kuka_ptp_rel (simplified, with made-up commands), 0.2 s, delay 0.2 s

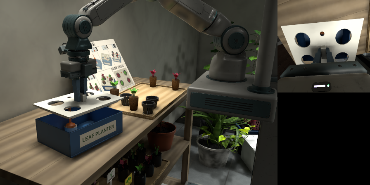R joints -29 54 38 77 -35 60 -96, 455 477 144, 1 0 -100, -20 -98 0, 16. Torso joints 543. Base. Camera -67 1150 404, 40 -87 -28, -91 -42 1

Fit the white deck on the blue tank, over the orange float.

PTP_REL {A1 -0.21, A2 1.07, A3 -0.53, A4 0.21, A5 -0.46, A6 -1.18, A7 0.26}
GRIP(9.6)
